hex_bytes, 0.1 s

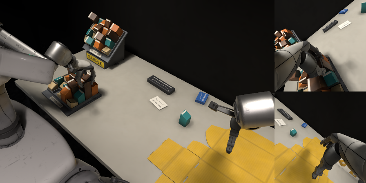R 329 566 466, 0 100 0, 60 0 80, 104, tips 9 -10 133, 25 112 135, 6 113 135, -11 113 131. L -212 717 881, -1 100 -1, -69 -2 -73, 32, tips 14 -25 134, 26 -73 135, 6 -73 135, -11 -47 60. Base. Camera 830, 3 65 76, 100 -5 0

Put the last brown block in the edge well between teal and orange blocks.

8008008008008008000008008008008008008008008008008008008008017FF81B800800800D63800800800800800800800800800800800800800800800
